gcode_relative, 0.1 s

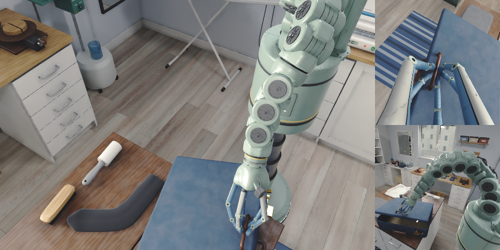R 645 110 248, 50 20 -84, -28 -88 -38, 6, tips 0 -18 190, 5 -2 192, 4 6 192, -1 2 190, -11 -4 190. Camera 1036 176 1106, -55 -36 -75, -54 84 0

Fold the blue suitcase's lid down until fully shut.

G91 G1 X-0.8 Y5.0 Z-13.7 A-1.6 B-0.2 C0.0 S18.5
M100 (little) -0.9 -1.0 0.0
